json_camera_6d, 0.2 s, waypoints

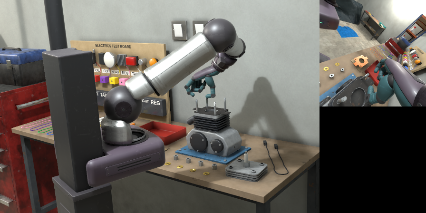R 155 -31 1741, -5 95 30, -95 -14 29, 26, tips 16 18 106, 16 75 108, 6 44 74, -10 40 66, -21 40 59. Base. Camera 1451, -7 -96 -26
{"arm": {"position": [0.155, -0.031, 1.741], "rotation": [-0.323, 0.269, -0.907, -0.945, -0.140, 0.295], "gripper": 0.026, "thumb": [0.016, 0.018, 0.106], "index": [0.016, 0.075, 0.108], "middle": [0.006, 0.044, 0.074], "ring": [-0.010, 0.040, 0.066], "little": [-0.021, 0.040, 0.059]}, "base": [0.000, 0.000, 0.000]}

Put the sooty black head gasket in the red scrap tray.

{"arm": {"position": [0.157, -0.007, 1.748], "rotation": [-0.322, 0.269, -0.908, -0.945, -0.140, 0.294], "gripper": 0.026, "thumb": [0.016, 0.018, 0.107], "index": [0.016, 0.076, 0.108], "middle": [0.006, 0.044, 0.074], "ring": [-0.010, 0.040, 0.066], "little": [-0.022, 0.040, 0.059]}, "base": [0.000, 0.000, 0.000]}
